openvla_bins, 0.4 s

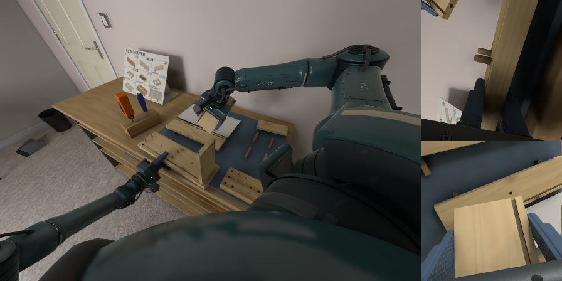R -10 -84 600, -25 42 87, -78 -62 8, 85. L -196 70 633, 54 -61 58, 1 69 72, 18. Base. Head -40 46. Camera 547, 0 -70 -72

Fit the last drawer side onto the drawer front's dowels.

87 131 130 149 97 83 174 128 128 128 128 128 128 0 128 128 128 128 128
